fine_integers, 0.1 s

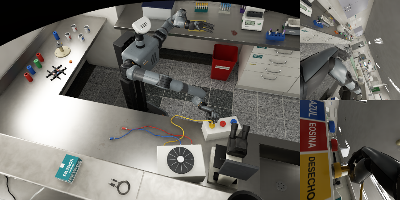R 754 -141 175, 51 -81 -27, 74 25 62, 0, tips 19 49 99, 25 55 112, 6 44 64, -14 43 57. L 413 317 543, 88 -45 18, -48 -85 24, 96, tips 17 13 122, 29 -106 123, 6 -107 125, -18 -107 121. Base. Camera 888 -935 1520, -38 44 -82, 81 58 -7
75445,-14144,17479,14037,12107,-2119,0,1922,4898,9926,2456,5494,11192,560,4444,6391,-1355,4292,5704,41261,31701,54270,17204,-1959,19383,9600,1685,1262,12196,2906,-10596,12349,560,-10688,12460,-1799,-10703,12099,0,0,0

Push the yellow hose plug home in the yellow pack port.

75186,-15002,16164,14018,12208,-2296,0,1929,4852,10166,2308,3273,9576,560,4444,6439,-1349,4294,5692,41496,31274,54300,17242,-1984,19374,9600,1683,1261,12197,2905,-10594,12350,560,-10686,12460,-1800,-10705,12098,-3,0,3
